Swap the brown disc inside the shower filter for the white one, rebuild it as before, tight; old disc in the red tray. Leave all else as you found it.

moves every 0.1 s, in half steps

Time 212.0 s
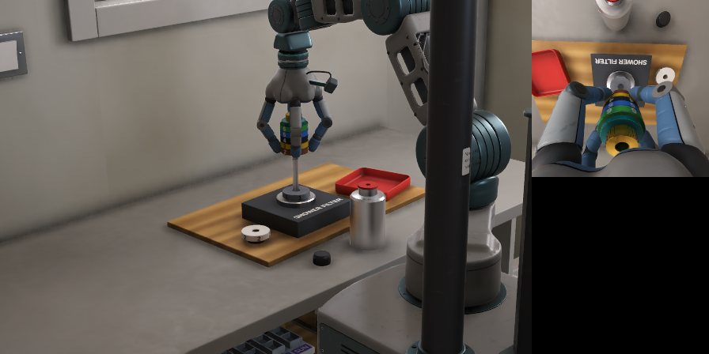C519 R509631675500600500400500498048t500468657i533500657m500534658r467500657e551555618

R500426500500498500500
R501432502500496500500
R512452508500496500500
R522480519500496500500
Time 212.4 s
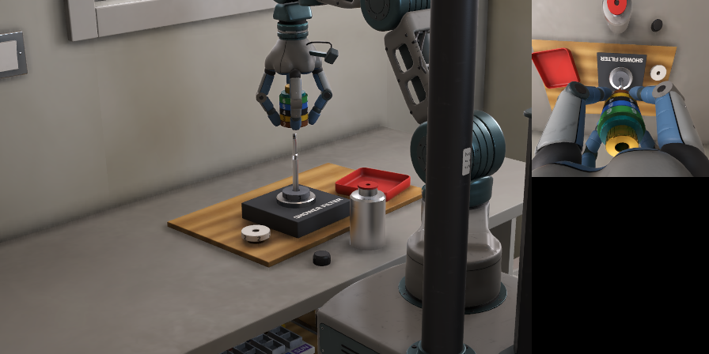C519 R510617676500600500400500496047t500468657i533500657m500534657r467500657e551553617

R538502531500494500500
R550516543499494498500
R563530552500496500500
R569544559500496500500e527526536
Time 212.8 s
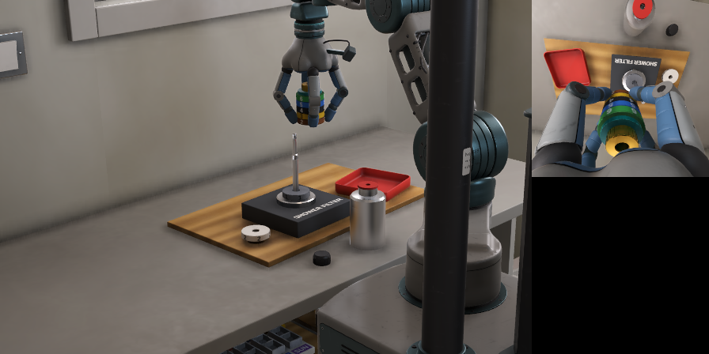C519 R519620684500600500400500492047t500468657i533500657m500534657r467500657e555556621

R572554562500494500500e529532540
R572560562
R569562561502496499500
R568564557502494499500
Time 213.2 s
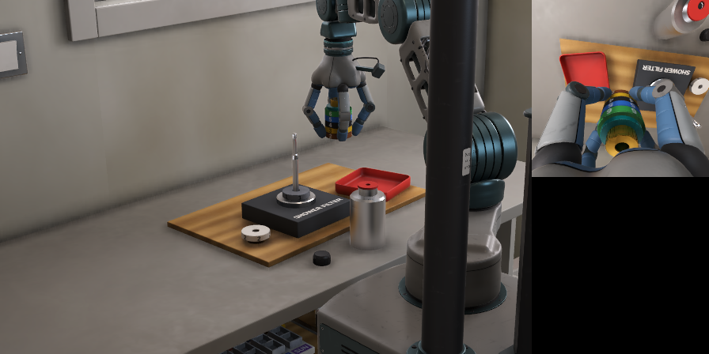C519 R534633697500600499401500489047t500468657i533500657m500534657r467500657e560562630

R565566556
R564566554500496500500
R557560547500494500500
R545554541503494501500
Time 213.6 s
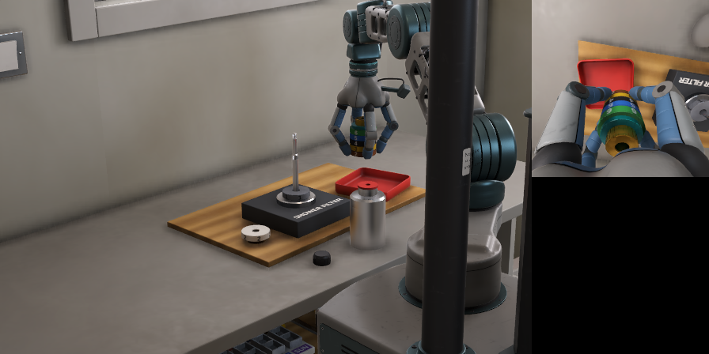C519 R548647708500600499401500485047t500468657i533500657m500534657r467500657e564572639

R530540528503496501500
R518528516502496499500
R508514507
hold
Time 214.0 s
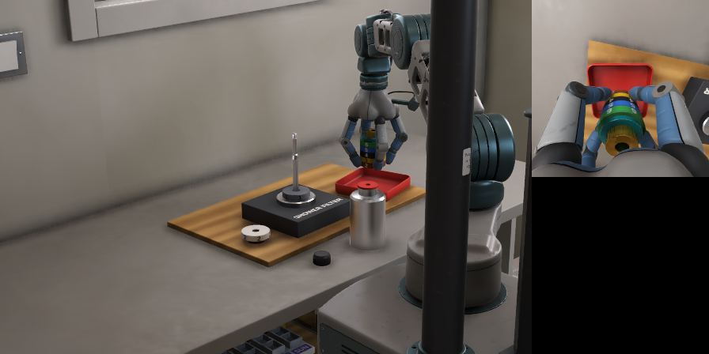C519 R552653713500600499402500482047t500468657i533500657m500534657r467500657e566576643

Rt500525489m501463479
hold
hold
R502510499
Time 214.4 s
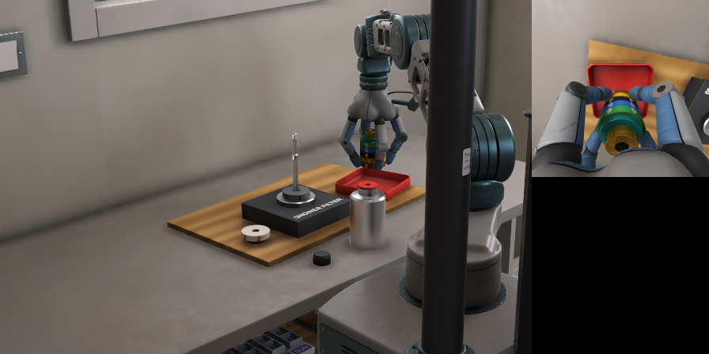C519 R552654713500600500402500482047t500468657i533500657m500534657r467500657e566576643

R502526499
R502542499
R501548497
R501542497
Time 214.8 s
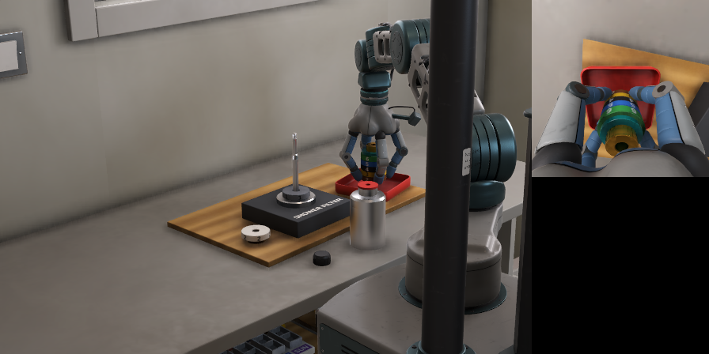C519 R553662712500600500402500482047t500468657i533500657m500534657r467500657e566578644

R500528500
R500518500
R500512500e504510500
R500506500
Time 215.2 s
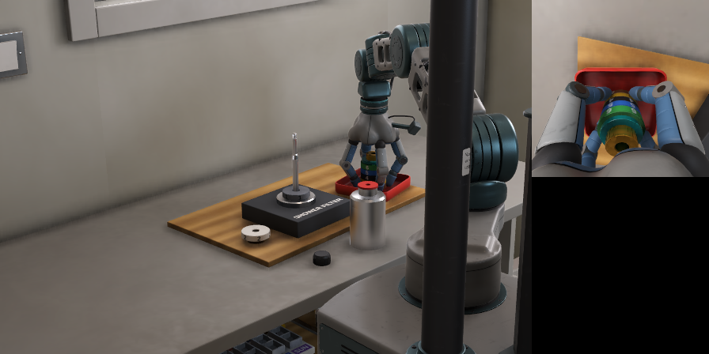C519 R553667713500600500402500482047t500468657i533500657m500534657r467500657e566581645

hold
R499500498
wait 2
R500500500
Rt500513495i480499492m501480492r519499492
Rt500499500i501500500m500499500r501500500
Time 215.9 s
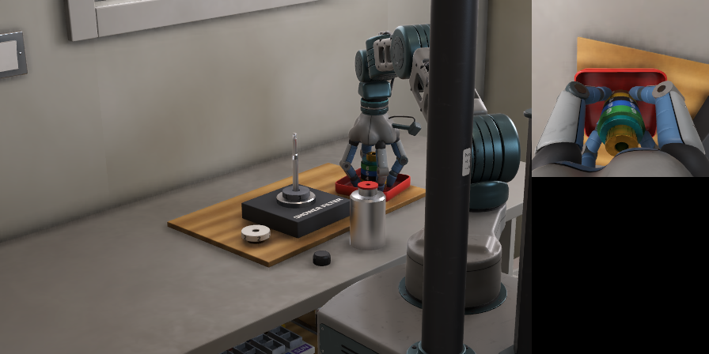C519 R553667712500600500402500482048t500467657i534500657m500534657r467500657e566581645

R500498500t500498500i502500500m500502500r498500500
Rt500496500i504500500m500504500r496500500
Rt500490500i509500500m500510500r490500500
R500498500t500490500i509500500m500510500r490500500
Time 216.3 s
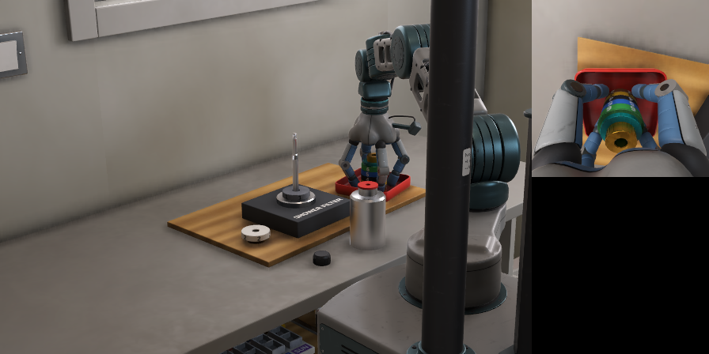C519 R553667712500600500402500482064t500459658i541500657m500541658r459500658e566581645

R500488500t500494500i506500500m500506500r494500500
R500470500i502500500
R500444500
R500416500m500499500
